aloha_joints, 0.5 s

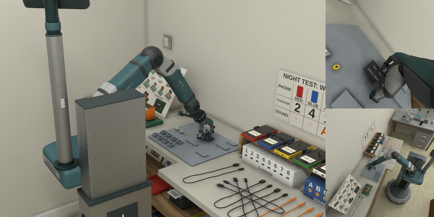R joints 86 49 96 -3 -7, 116 -626 12, -7 -1 -100, 17 -99 0, 31, tips 16 15 107, 16 78 107, 6 44 75. Torso joints 665. Base. Camera -1371 617 960, 77 -51 -38, -55 -84 0
[1.499, 0.862, 1.674, -0.046, -0.121, 0.32, 0.016, 0.015, 0.107, 0.016, 0.078, 0.107, 0.006, 0.044, 0.075, 0.665, 0.000, 0.000, 0.000]

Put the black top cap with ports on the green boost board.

[1.498, 0.868, 1.673, -0.052, -0.120, 0.24, 0.017, 0.020, 0.106, 0.017, 0.073, 0.107, 0.006, 0.044, 0.075, 0.665, 0.000, 0.000, 0.000]
